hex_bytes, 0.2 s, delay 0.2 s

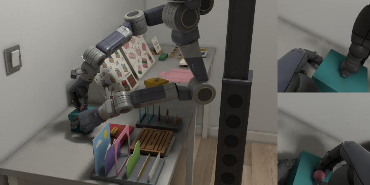R -238 581 1409, 17 98 -4, -83 17 54, 12, tips 15 28 124, 24 57 126, 6 53 125, -10 43 56, -22 42 51. L -225 637 1377, -28 65 71, 91 -7 42, 70, tips 15 -4 124, 24 -90 126, 6 -89 125, -9 -40 65, -22 -39 59. Base. Camera 683, 0 35 94, 100 0 0

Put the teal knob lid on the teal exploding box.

7F380180E7B088E849FF48008008008008008008008008008008008008008008007E87FF7E2800800800490800800800800800800800800800800800800800800800800800800
